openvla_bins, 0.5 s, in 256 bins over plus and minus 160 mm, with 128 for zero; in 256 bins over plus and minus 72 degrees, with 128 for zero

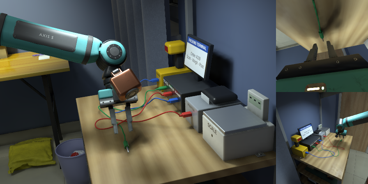R -44 108 991, 17 97 -17, 98 -15 14, 31. Camera 1338, -9 -93 -37

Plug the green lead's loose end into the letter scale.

128 131 130 128 128 128 73
